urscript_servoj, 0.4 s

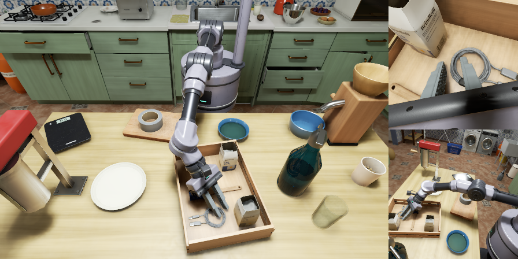R joints -16 84 30 -117 -56 -67, 712 345 25, 23 64 -73, 94 -33 0, 28. Torso joints 157. Camera 1047 408 718, -64 -31 -70, -44 90 0
servoj([-0.2784, 1.4743, 0.5302, -2.0416, -0.9830, -1.1748])
rq_move(191)
set_torso([0.157])

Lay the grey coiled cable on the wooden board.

servoj([-0.2794, 1.4840, 0.5147, -2.0468, -0.9852, -1.1657])
rq_move(255)
